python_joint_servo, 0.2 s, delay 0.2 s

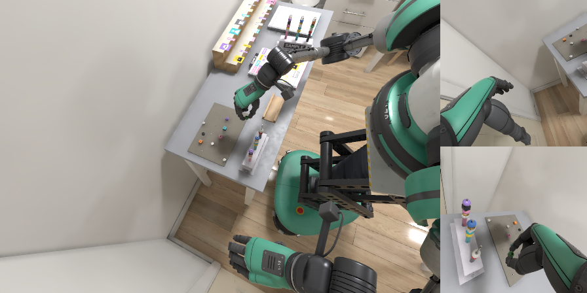R joints 33 33 -36 122 37 -81 24, 454 -59 917, -3 9 -100, 88 47 1, 4, tips 15 33 125, 16 59 126, 7 44 67, -10 41 60, -21 40 55. L joints -4 42 35 143 54 -102 16, 355 347 1017, 0 0 -100, -100 0 0, 96, tips 15 12 123, 21 -106 124, 4 -106 125, -13 -107 122, -28 -104 102. Torso joints 269. Base. Camera 405 320 1537, 17 -36 -92, -97 -22 -10
right.servo_j([0.572, 0.567, -0.628, 2.124, 0.641, -1.420, 0.426])
right.gripper.move(0.004)
right.move_thumb(0.015, 0.033, 0.125)
right.move_index(0.016, 0.059, 0.126)
right.move_middle(0.007, 0.044, 0.067)
right.move_ring(-0.010, 0.041, 0.060)
right.move_little(-0.021, 0.040, 0.055)
left.servo_j([-0.077, 0.726, 0.615, 2.492, 0.942, -1.775, 0.277])
left.gripper.move(0.096)
left.move_thumb(0.015, 0.012, 0.123)
left.move_index(0.021, -0.106, 0.124)
left.move_middle(0.004, -0.106, 0.125)
left.move_ring(-0.013, -0.107, 0.122)
left.move_little(-0.028, -0.104, 0.102)
torso.move(0.269)
base.move(0.000, 0.000, 0.000)

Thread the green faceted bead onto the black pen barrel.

right.servo_j([0.686, 0.476, -0.649, 2.275, 0.635, -1.686, 0.597])
right.gripper.move(0.000)
right.move_thumb(0.016, 0.041, 0.123)
right.move_index(0.017, 0.051, 0.124)
right.move_little(-0.021, 0.040, 0.054)
